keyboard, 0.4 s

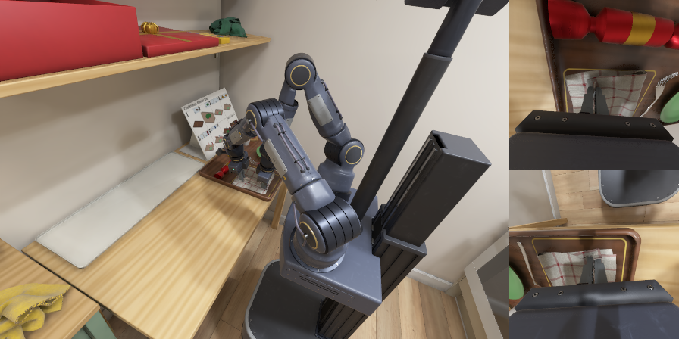R 121 684 826, 3 98 21, -38 20 -90, 3. L 14 681 871, 23 96 14, 38 -22 90, 3. Base. Camera 1472, 6 58 81, 99 -11 0

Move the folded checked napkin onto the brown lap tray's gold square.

R> z13 L> z13
